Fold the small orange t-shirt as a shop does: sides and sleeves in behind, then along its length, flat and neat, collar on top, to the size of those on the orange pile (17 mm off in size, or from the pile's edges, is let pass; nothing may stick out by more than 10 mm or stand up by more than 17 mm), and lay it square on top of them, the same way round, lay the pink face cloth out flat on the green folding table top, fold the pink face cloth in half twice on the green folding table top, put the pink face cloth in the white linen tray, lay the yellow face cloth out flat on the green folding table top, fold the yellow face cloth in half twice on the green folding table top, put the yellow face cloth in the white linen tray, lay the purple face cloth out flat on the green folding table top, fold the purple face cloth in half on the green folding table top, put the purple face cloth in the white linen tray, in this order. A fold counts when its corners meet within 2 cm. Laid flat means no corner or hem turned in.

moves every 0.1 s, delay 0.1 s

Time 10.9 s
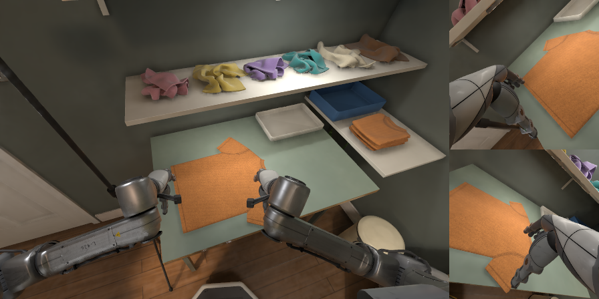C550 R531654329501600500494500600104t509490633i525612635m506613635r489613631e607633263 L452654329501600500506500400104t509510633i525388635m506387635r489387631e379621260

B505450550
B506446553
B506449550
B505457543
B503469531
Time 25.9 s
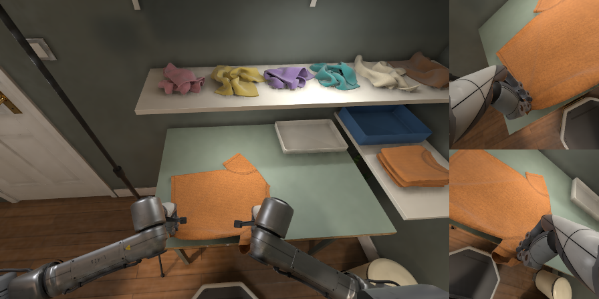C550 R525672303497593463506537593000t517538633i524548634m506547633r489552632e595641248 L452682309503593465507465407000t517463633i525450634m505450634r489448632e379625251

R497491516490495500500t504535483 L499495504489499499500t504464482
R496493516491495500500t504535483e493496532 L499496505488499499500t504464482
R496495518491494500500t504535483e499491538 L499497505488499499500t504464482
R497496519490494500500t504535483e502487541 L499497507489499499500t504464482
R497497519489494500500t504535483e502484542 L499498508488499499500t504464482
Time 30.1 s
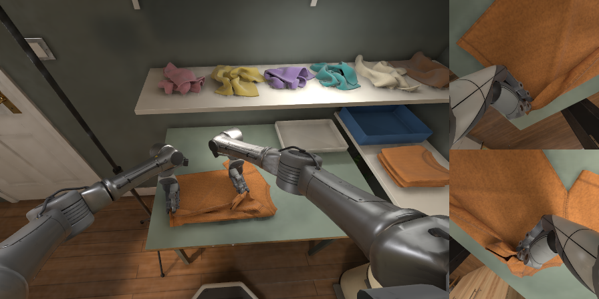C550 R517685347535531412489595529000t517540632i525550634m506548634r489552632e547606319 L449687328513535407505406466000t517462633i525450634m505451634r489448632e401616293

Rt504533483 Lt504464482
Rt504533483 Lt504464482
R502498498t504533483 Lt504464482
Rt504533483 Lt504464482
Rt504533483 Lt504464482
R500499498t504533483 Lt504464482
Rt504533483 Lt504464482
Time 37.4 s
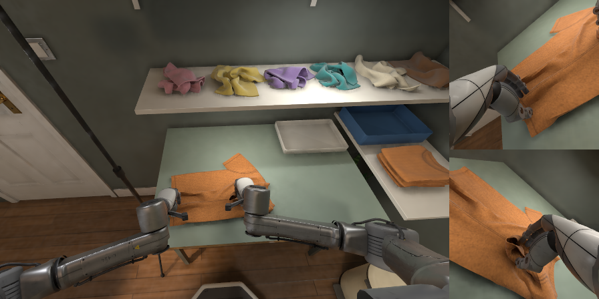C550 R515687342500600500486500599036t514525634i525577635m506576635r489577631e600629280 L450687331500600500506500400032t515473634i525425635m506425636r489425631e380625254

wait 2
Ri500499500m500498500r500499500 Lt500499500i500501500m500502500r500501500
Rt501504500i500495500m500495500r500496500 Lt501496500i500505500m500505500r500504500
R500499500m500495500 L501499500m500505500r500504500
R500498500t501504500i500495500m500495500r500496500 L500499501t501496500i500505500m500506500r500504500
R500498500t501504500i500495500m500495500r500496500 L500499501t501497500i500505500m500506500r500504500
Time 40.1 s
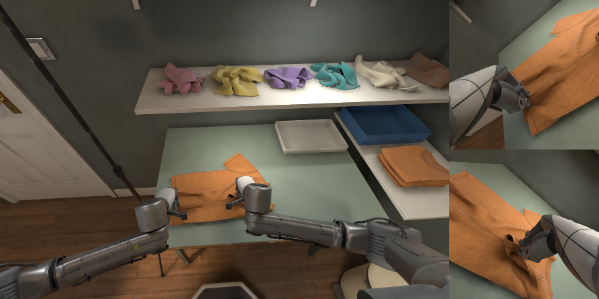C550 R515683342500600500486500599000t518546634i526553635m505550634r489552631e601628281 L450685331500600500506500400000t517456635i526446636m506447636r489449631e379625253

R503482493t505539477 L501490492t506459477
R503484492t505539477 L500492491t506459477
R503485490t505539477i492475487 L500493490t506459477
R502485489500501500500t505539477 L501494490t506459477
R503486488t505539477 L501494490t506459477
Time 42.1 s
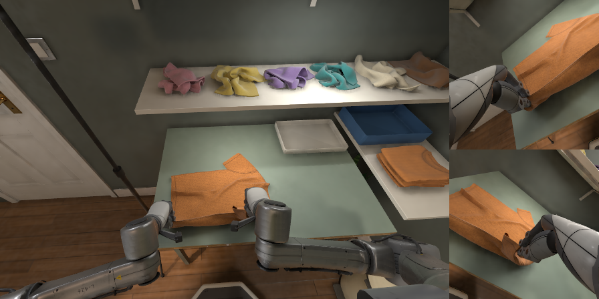C550 R520661317500600500494500600000t518546634i526554636m506550634r489552631e606629272 L450676313500600500506500400000t517456635i526446636m506447636r489449631e375623243

Rt505539477 Lt506459477
Rt505539477 Lt506459477
Rt505539477 Lt506459477
Rt505539477 Lt506459477
Rt505539477 Lt506459477
Rt505539477 Lt506459477
Rt505539477 Lt506459477
Rt505539477 Lt506459477
Rt505540477 Lt506458477
Rt505540477 Lt506459477
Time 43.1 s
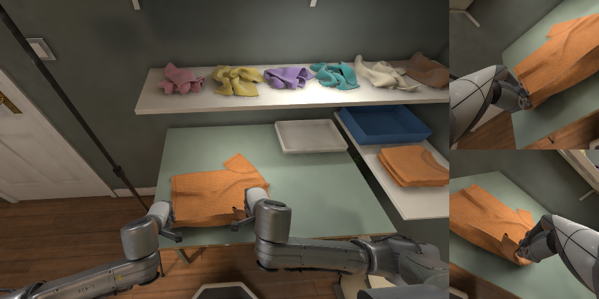C550 R520661317500600500494500600000t518546634i526554636m506550634r489552631e606629272 L450676313500600500506500400000t517456635i526446636m506447636r489449631e375623243

Rt505539477 Lt506459477
Rt505539477 Lt506459476
Rt505539477 Lt506458476
Rt505539477 Lt506459477
Rt505539477 Lt506459477
Rt505539477 Lt506459477
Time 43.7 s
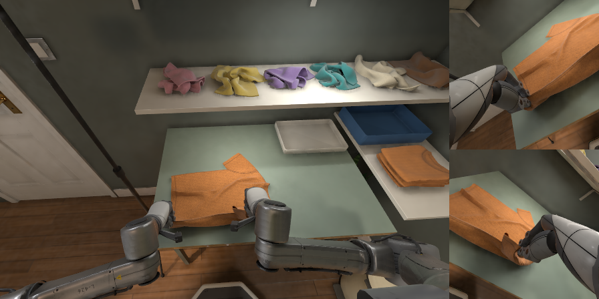C550 R520661317500600500494500600000t518546634i526554636m506551634r489552631e606629272 L450676313500600500506500400000t517456635i526446636m506447636r489449631e375623243

Rt505539477 Lt506459477
Rt505539477 Lt506458476
Rt505539477 Lt506458476
Rt505539477 Lt506459476
Rt505539477 Lt506459477
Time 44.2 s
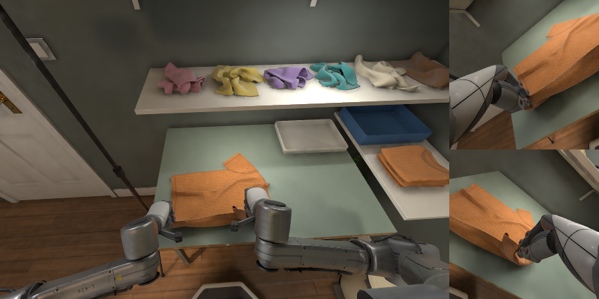C550 R520661317500600500494500600000t518546634i526554636m506551634r489552631e606629272 L450676313500600500506500400000t517456635i526446636m506447636r489449631e375623243

Rt505539477 Lt506459477
Rt505539477 Lt506459477
Rt505539477 Lt506459477
Rt505539477 Lt506459477
Rt505539477 Lt506459477
Rt505539478 Lt506459477
Rt505539477 Lt506459477
Rt505539477 Lt506459477
Rt505539478 Lt506459477
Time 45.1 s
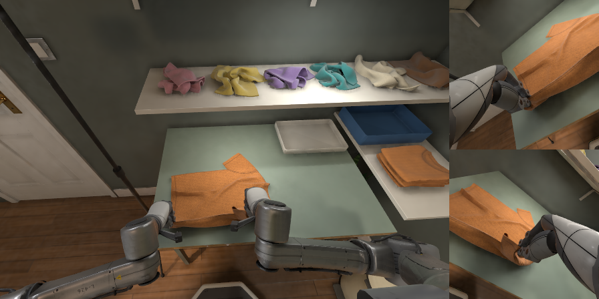C550 R520661317500600500494500600000t518546634i526554636m506551635r489552631e606629272 L450676313500600500506500400000t518455635i526445636m506447636r489449631e375623243

Rt505539478 Lt506459477
Rt505539477 Lt506459477
Rt505539477 Lt506459477
Rt505539477 Lt506459477
R501502496500501500500t505539477 L501500496t506459477
R502504491t505539477 L501500492t506459477
R502506486499502500500t505539477e501502493 L501501487t506459477
R502508483498503500500t505539477 L500502484t506459477
R503510483498503500500t505538478 L500504483t506459477
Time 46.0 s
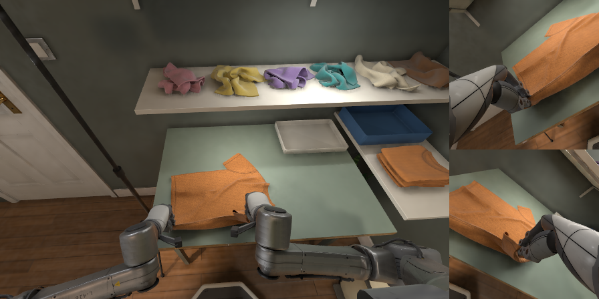C550 R521663314500600499495501600000t518547633i526554636m506549634r489552631e606630269 L450676310500600500506500400000t517456635i526446636m506447636r489449631e375623240

R503511483497503500500t505538478 L501504483t506459477
R503511483497503500500t505537479 L501504484t506459477e498499491
R503511483498503500500t505537478 L501505484t506459477
R502511483498503500500t505537478 L500504485t506459477
R503511483498503500500t505537478 L501504484t506459477
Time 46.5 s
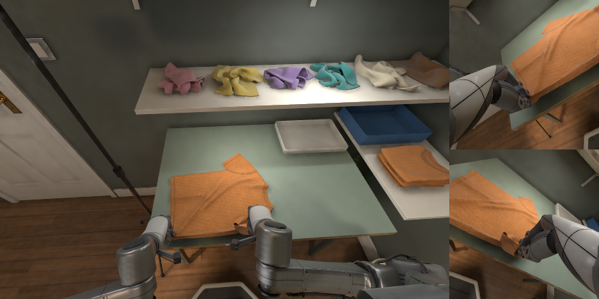C550 R523670304500600494502506600000t518548633i526555636m506549634r489552631e607632261 L450679301500600500506500400000t517456635i526446636m506447636r489449631e374623234

R503511483498503500500t505537478e502501489 L501505484t506459477
R503511483497503500500t505537478 L500506485t506459477
R504512484497503500500t505537478 L500506486t506459477
R504513484498503500500t505537478 L500506486t506459477
R504511486498502500500t505537478 L500507486t506459477
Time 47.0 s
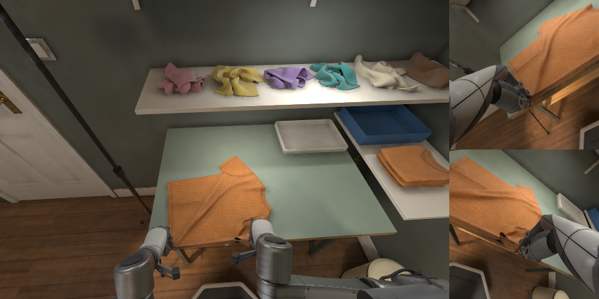C550 R524677295499599489508511599000t518548633i526555636m506549634r489552631e607634254 L450682293500600500506500400000t517456635i526446636m506447636r489449631e374623227

R503509487498502500500t505537478 L500506488t506459477e498498494
R503508490499502500500t505537478 L500504491t506459477
R502506493499502500500t505537478 L500503494t506459477
R501503495t505537478 L500502496t506459477
Rt505537478 Lt506459477
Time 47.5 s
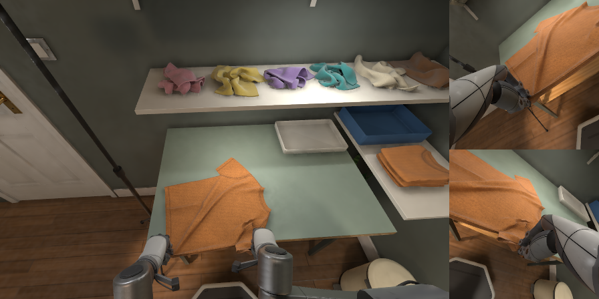C550 R525681290499599486511514598000t518548633i526555636m506549634r489552631e608634248 L450685288500600500506500400000t517456635i526446636m506447636r489449631e374623223

Rt505537478 Lt506459477
Rt505537478 Lt506459477
Rt505537478 Lt506459477
Rt505537478 Lt506459477
Rt505537478 Lt506459477
Rt505537478 Lt506459477
Rt505537478 Lt506459477
Rt505537478 Lt506459477
Rt505537478 Lt506459477
Rt505537478 Lt506459477
Rt505537478 Lt506459477
Rt505537478 Lt506459477
Rt505537478 Lt506459477
Rt505537478 Lt506459477
Rt505536478 Lt506459477
Rt505536478 Lt506459477
Rt505536478 Lt506459477
Rt505536479 Lt506459477
Rt505536479 Lt506459477
Rt505536479 Lt506459477
Rt505536479 Lt506459477
Rt505536479 Lt506459477
Rt505536479 Lt506459477
Rt505536479 Lt506459477
Rt505536479 Lt506459477
Rt505536479 Lt506459477
Rt505536479 Lt506459477
Rt505536479 Lt506459477
Rt505536479 Lt506459477
Rt505536479 Lt506459477
Rt505536479 Lt506459477
Rt505536479 Lt506459477
Rt505536479 Lt506459477
Rt505536479 Lt506459477
Rt505536479 Lt506459477
Rt505536479 Lt506459477
Rt505536479 Lt506459477
Rt505536479 Lt506459477
Rt505536479 Lt506459477
Rt505536479 Lt506459477
Rt505536479 Lt506459477
Rt505536479 Lt506459477
Rt505536479 Lt506459477
Rt505536479 Lt506459477
Rt505536479 Lt506459477
Rt505536479 Lt506459477
Rt505536479 Lt506459477
Rt505536479 Lt506459477
Rt505536479 Lt506459477
Rt505536479i492475487 Lt506459477
Rt503529484i493479490m500494495r500503500 Lt504466482i494519491m499510494r500497500
Rt500508495i498496497m500507499r500509500 L500498499t501487493i497503497m500497497r500489501
R501499499t497486501i499510500m500520502r500513500 Lt498509499i499491499m500485499r500484501
Rt497480502i499511499m500516501r500516501 L500498499t498515500i500483501m500484500r500483501
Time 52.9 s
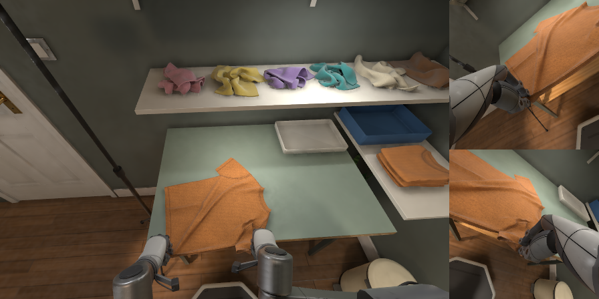C550 R525681290499599486511514598000t519550632i527558636m506552633r489558631e608634248 L450685288500600500506500400000t518455634i525443636m506444635r489442632e374623223

R500498499t496475503i497513498m500520503r500510500 L500498499t497518501i499484499m500485500r500491499
Rt498487501i498508499r500507500 L500498499t498510501i500491500m500494500r500495499
Rt500497500i499504500m500504500 L501498499t500502500i500499499m500499500
Rt500502500m500499500
Ri500499500 Lt500498500i500501500
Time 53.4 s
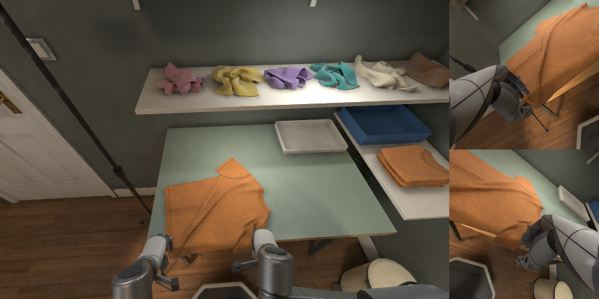C550 R525681290499599486511514598028t515528634i524572635m506573635r489572631e608634248 L450684288500600500506500400027t515471634i525428635m506428635r489428631e374623223

Ri500499500 L500499499
hold
R501492500501498500500 L500493499
R500480501503496500500e504497508 L499483500
R500476504504493500500 L498480503
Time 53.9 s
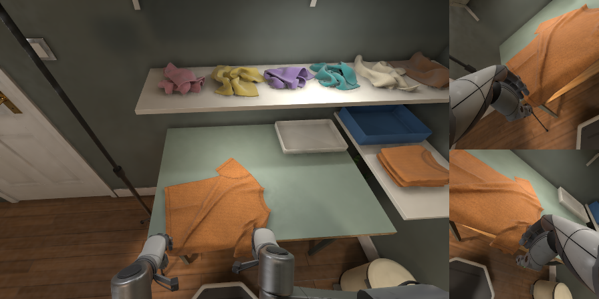C550 R525678290499599487509513599025t515530634i525571635m506571635r489572631e608634248 L450682288500600500506500400025t515470634i525429635m506429635r489428631e374622223

R500481509503491500500 L498483506
R498488515502491500500 L498489509
R496495520501491500500 L498495512499499500500
R495499526501490500500e504490528 L497498516499498500500e500501516
R495500532501491500500e503489532 L497499520
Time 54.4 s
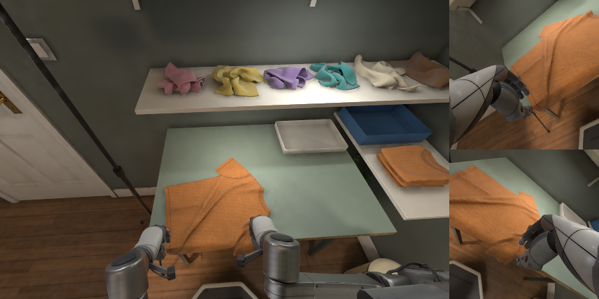C550 R524671298501600492493508599025t515530634i525571635m506571635r489572631e611631257 L449676294500600499507499400025t515470634i525429635m506429635r489428631e372621227

R493500537500491500500e501489533 L496500523499498500500
R492500540500491500500e499488533 L496499525499497500500
R491500543501491501500e497487534 L496499527499497500500
R490500545501492501500e496486534 L496499528499497500500
R490500547501492501500e493486534 L495499530499497500500
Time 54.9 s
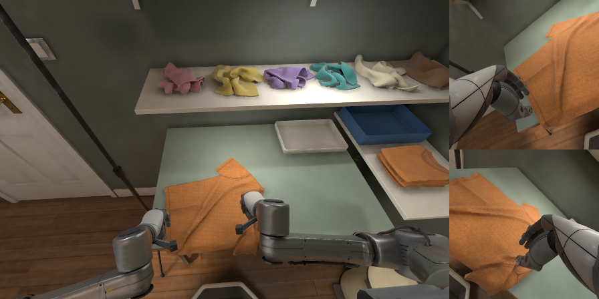C550 R520672320503600493475508597025t515530634i525571635m506571635r489572631e611624275 L446676307501600497512497401025t515470634i525429635m506429635r489428631e373622237

R489500548501491501500e492485533 L495499531499497500500
R489501548501491501500e490485532 L495499531499497500500
R489501548501492501500 L495498531499497500500
R490501547500492501500 L495498530499497500500
R490501544500492501500 L495499529499497500500
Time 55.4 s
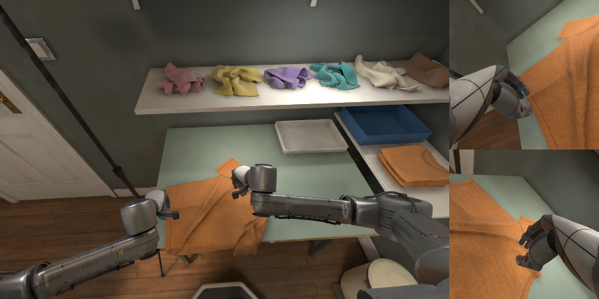C550 R514673344504600493462508592025t515530634i525571635m506571635r489572631e606617293 L444676323501600494517494402025t515470634i525429635m506429635r489428631e375622249

R490501542501492501500 L496499528
R491503540501492501500e484486525 L496500527500498500500e504496521
R491505538501492501500e482487524 L495503527499498500500
R491508537500492500500e479488523 L495505527
R490512536500492500500e475489522 L495508527500499500500
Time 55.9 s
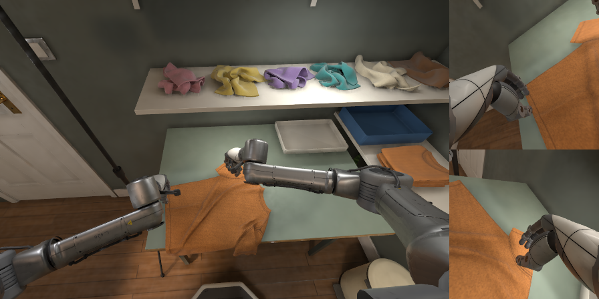C550 R508675367504600493448508585025t515530634i525571635m506571635r489572631e597609307 L441677339502600492521492403025t515470634i525429635m506429635r489428631e378621260

R490514536500492500500e471490522 L495511527500498500500
R491513534500493499500 L495511525500498499500
R492512530500493499500 L495510523500499499500
R494510524500495500500 L497508518500499500500
R496508517500496500500 L498505513
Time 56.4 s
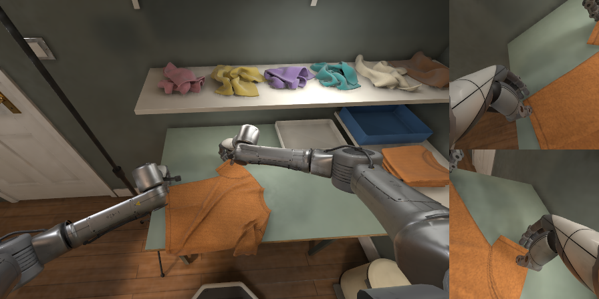C550 R503683388507599492435511575025t515530634i525571635m506571635r489572631e582603318 L438684354503599490523489403025t515470634i525429635m506429635r489428631e382620268

R498504510 L499503507500500500500
L500501502
hold
hold
R501500499
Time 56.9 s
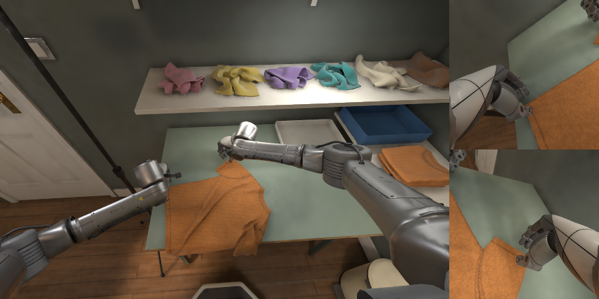C550 R502685392507599492433511573025t515530634i525571635m506571635r489572631e576601321 L437685357503599490524489403025t515470634i525429635m506429635r489428631e384620271

R500502499 L501501500
R500504499 L500504500
R500506499 L500506500
R500508499 L501507500
R500509499 L500508500
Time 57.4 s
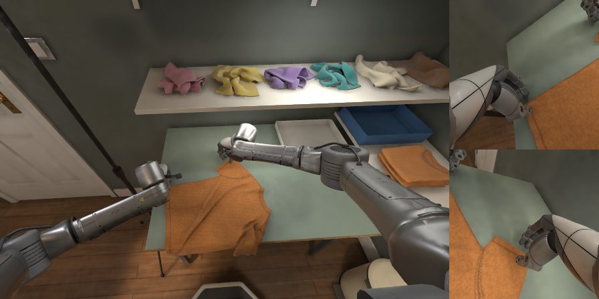C550 R502687392507599492433511573025t515530634i525571635m506571635r489572631e575602320 L438687358503599490524489403025t515470634i525429635m506429635r489428631e384621270

R499508499 L500508500
R500506500 L500506499
R500504499 L500503499
hold
Ri501502501 L501503499
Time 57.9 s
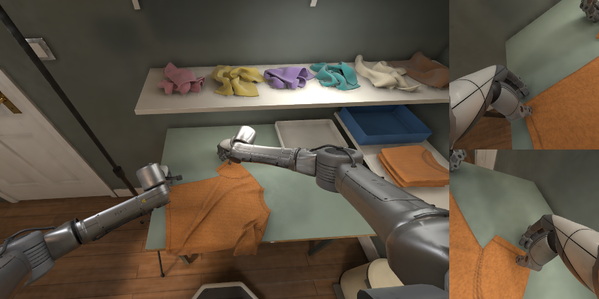C550 R501690393507600493433510573024t515530634i524569635m506570635r489572631e572604320 L437690358503599490524490403024t515470634i525429635m506429635r489428631e386622271

hold
Ri501503501m501501501 Li500499501
Ri501504502 Lm501499501
R501503497501499501500m501502501 L501502497501500501500
R502502497503499502500i500505502m500502501 L501502497503500501500i500497501
R502502497503500503500 L501502497504500501500
R501502497503500503500i500506501 L501501497504500501500
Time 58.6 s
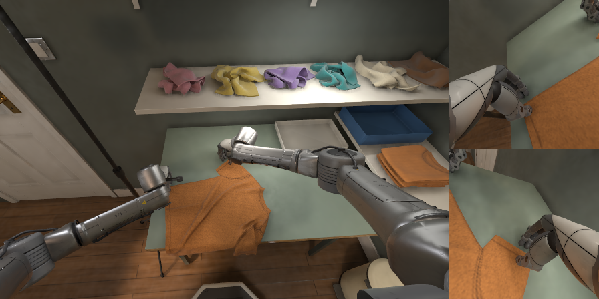C550 R501690393505600495432507573024t515530634i525569635m507571635r489572631e574605319 L437690359502600493524493403024t515470634i525430635m507429635r489428631e386623270

R501501498 L501501498503500501500i501497501
Ri501506501
Lm499500500
Ri501505501
Rt500501500i501500500m500498500r500498500 Lt500499500i500501500m500502500r500502500
R501501498t501504501i500495500m500494500r500495500 L501501498t501496500i500505500m500505500r500505500
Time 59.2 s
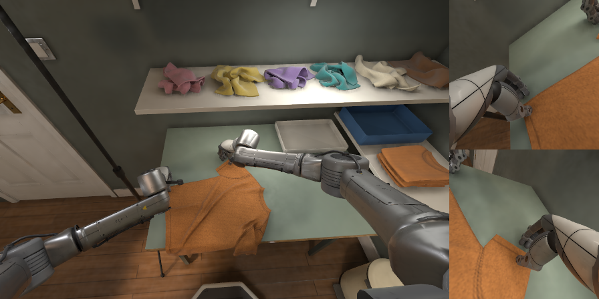C550 R501690393502600498432503573025t515530634i525571636m507572636r489572631e576607318 L437690358501600498524498403024t515469634i525429636m506429636r489428631e386624268

R502501497i500494500r500495500 L501501497i500506500m500505500
R503501496t501505500i500494500m500494500r500495500 L501501496t501495500i500507500m500506500r500505500
R503502495t501507499i500492499m500494499r500495500 L502501495t501496500i500509499m500506500r500505500e499499502
R503502495t501507499i500492499m500494499r500495500 L502502494t501496500i499510499m500506500r500505500
R503502496t501505500i499492499m500494500r500494500 L502502495t501496500i499510499m500506500r500505500
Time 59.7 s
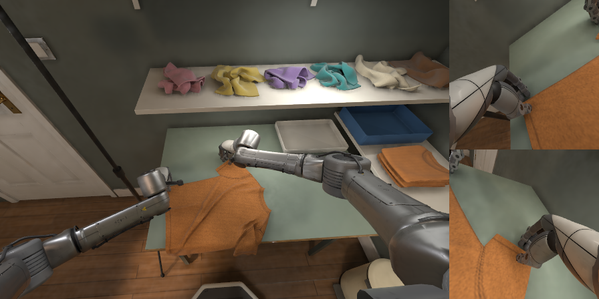C550 R502690392502600498432503573014t516535635i526566636m507564636r489565632e577607317 L438690357501600498524498403013t516464634i525433637m506437636r489435631e386624267

Rt501504500i499493499m500495500r500494500 L501501496t501496500i499509499m500506499r500505500
Rt501504500i499494500m500495500r500494500 Lt501496500i500511498m500506499r500505500
Rt501505500i500495500m500494500r500494500 Lt501496500i500509498m500505500r500505500
R501502498t501506500i500494500m500494500r500494500 Lt501496500i500507498m500505500r500505500
R501502498t501507500i500494499m500494499 Lt501495500r500505500
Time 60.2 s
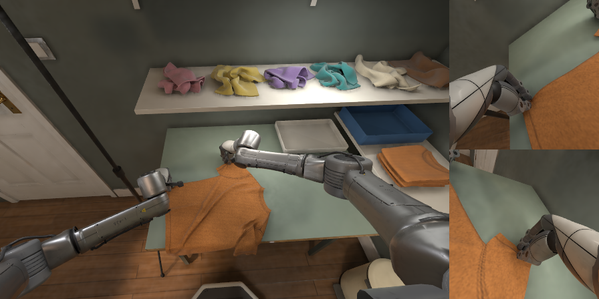C550 R502690392502600498432503573001t517540635i525556636m507557636r489556632e578607317 L438690356501600498524498403000t517459634i526445636m506445635r489443631e385624267

Rt501512497i499494498m499495498 Lt501496500
Rt504529489i496485494m499490495 Lt502483494i496509497m499506497
Rt506542478i493478489m498486492 Lt504468485i494518492m499511494
Rt506545475i492476487m498485492 Lt506458476i492525487m499515491
Rt506544475 Lt506459476m499514492
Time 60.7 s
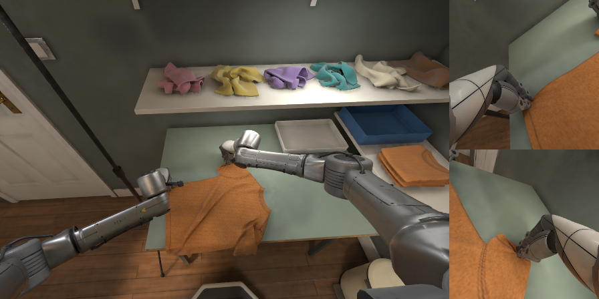C550 R503690392502600498432503573000t517543635i526551635m508552636r489552632e578607317 L438690356501600498524498403000t517457635i525446636m506447636r489448631e385624267

Rt506543475 Lt505461478
Rt506543476i493480489 Lt505462478
Rt506543476 Lt505462478
Rt506543475 Lt505462478
Rt506543475 Lt505462478
Rt506543475 Lt505462478
R501500499501501501500t506543475 L501499500t505462478
R503495501503501503500t506543475 L501495502501500500500t505462478
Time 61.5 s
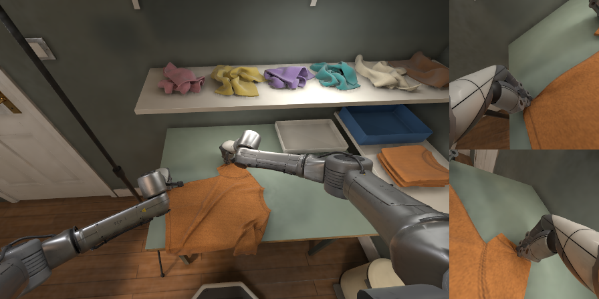C550 R503690392502600498432503573000t517544635i525551635m508552636r489552632e578607317 L438690356501600498524498403000t518454634i526447635m506448635r489448631e385624267

R505491503505501505500t506543475 L501491505502500500500t505462478
R507490505506502506500t506543475 L502491508502501501500t505462478
R509493506507502506500t506543476 L504494510502502501500t505462478
R510497508506502505500t506543476 L504497513503502501500t505462478
R509500511505502504500t506543476 L504498516503502500500t505462478
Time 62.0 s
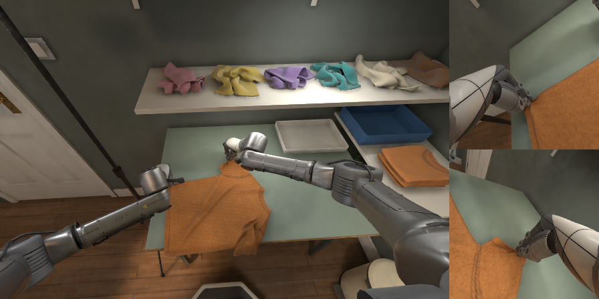C550 R505686394494600507434491575000t517544635i525551635m508552636r489552632e583610312 L439687360500600500523500403000t518454634i526447635m506448635r489448631e386623269

R509500513505502504500t506543476 L504499518502503500500t505462478
R509499513505503504500t506543476 L503499518501503501500t505462478
R510499513504503503500t506543476 L504499518502503500500t505462478e507495516
R510499513504502503500t506543476 L505499519502503500500t505462478
R509499513504502503500t506543476 L504499519502503500500t505462478
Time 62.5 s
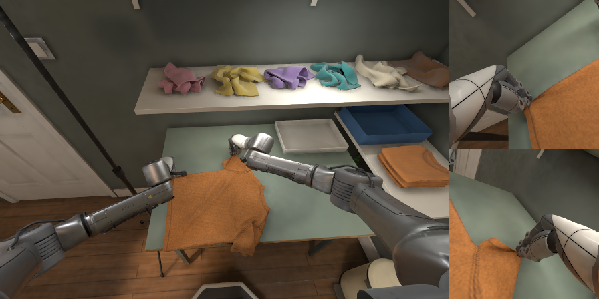C550 R510687403487598516439479577000t517545635i525551635m508552636r489552632e583613309 L441687371499600504517504402000t518454634i526447635m506448635r489448631e389622275

R508500512504502502500t506543476 L504499518502503500500t505462478
R507499512504502502500t506543476 L504498517t505462478
R508499512503502502500t506543476 L504499516501502500500t505462478
R508499512503503502500t506543476 L504498517502503500500t505462478
R508499512503503502500t506543476 L504498517502502501500t505462478
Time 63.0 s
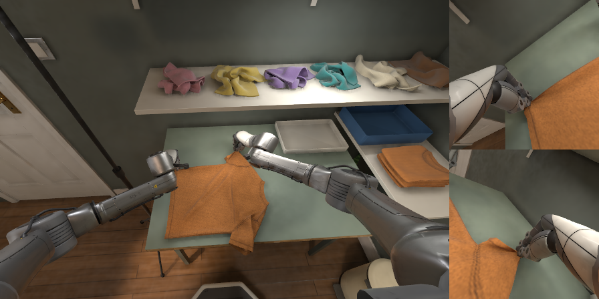C550 R515687410484596522443472577000t517545635i525551635m508553636r489552632e581614310 L443687381500600506512506401000t518454634i526447635m506448635r489448631e394621282

R507499511503502502500t506543476 L505499517502502501500t505462478
R507499511503502502500t506543476 L504499516t505462478
R507499510503502501500t506543476 L503499514501501500500t505462478e509494514
R505499508502502500500t506543476 L503498512501502500500t505462478
R503499505t506543476 L503498509t505462478
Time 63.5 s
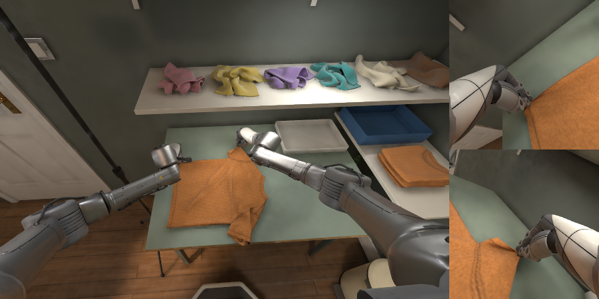C550 R518687417481594528447467578000t518545635i525551635m508553636r489552632e577614310 L445687391499600508509508401000t518454634i526447635m506448636r489448631e399619288

R502498502501501501500t506543476 L502498505t505462478
R501498500t506543476 Lt505462478
Rt506543476 L500499499t505462478
Rt506543476 Lt505462478
Rt506543476 Lt505462478
Rt506543476 Lt505462478
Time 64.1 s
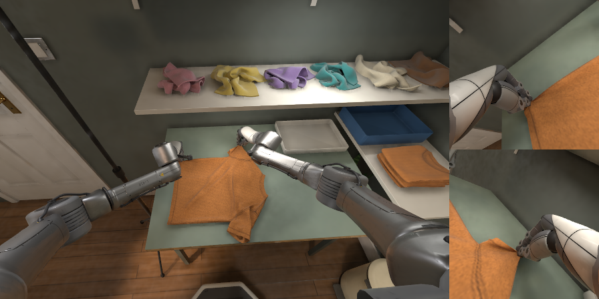C550 R519687419481594529448466578000t518545635i525551635m508553636r489552632e575614311 L446687393499600509508509401000t518454634i526447635m506448636r489448631e400618291

Rt506543476 Lt505462478
Rt506543475 Lt505462478
R500498497t506543475 Lt505462478
Rt506543476 Lt505462478
Rt506543476 Lt505462478
Rt506543476 Lt505462478
Rt506542476 Lt505462478
Rt504532484i496487494m498493495r500504500 Lt505462478
R500498499t500508495i499503499m499507498r500508500 Lt505462478
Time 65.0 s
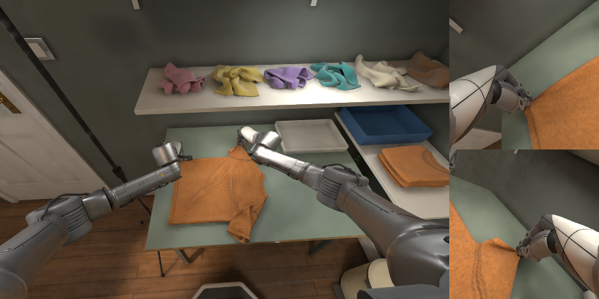C550 R519687418481594529448466578000t518545635i525551635m508553636r489552632e575614311 L446687393499600509508509401000t518454634i526447635m506448636r489448631e400618290

R500497500t498488500i501511500m499516500r500521502 Lt505462478
R500497500t497484500i503511499m500517500r500515500 Lt505462478
R500497500t497482501i502517500m500513501 Lt505462478
R500497500t499493500i502515500m500504500r500502499 Lt505462478
R500497499t500499500i502512500 Lt505462478
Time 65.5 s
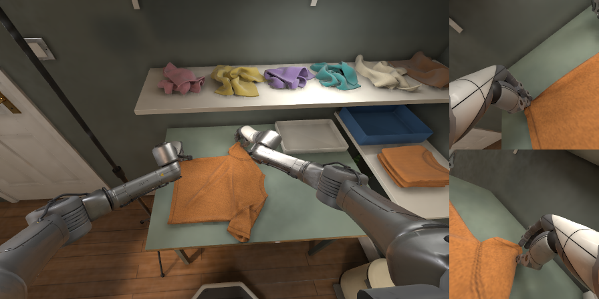C550 R519686419481594529448466578025t515530634i525569635m506571635r489570632e575614312 L446687393499600509508509401000t518454634i526447635m506448636r489448631e400618290

Lt505462478
Rt500503500i500506500 Lt505462478
Rt501508498i499498500m500499499r500498500 Lt505462478
Rt501514497i498492500m500497499 Lt505462478
Rt502519494i498488498m500495498 Lt505462478
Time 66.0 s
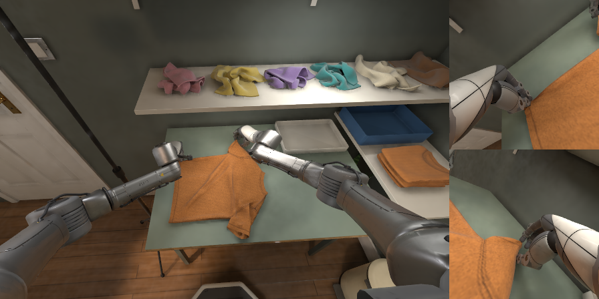C550 R519686420481594529448466578022t516535633i526577635m506570635r489570632e575613312 L446687393499600509508509401000t518454634i526447635m506448636r489448631e400618290

Rt501514495i499491498 Lt505462478
R499492499t498487503i500500501m500503501r500502500 Lt505462478
R499484501 Lt505462478
R500483499 Lt505462478
R500486496499501500500i501502501 Lt505462478
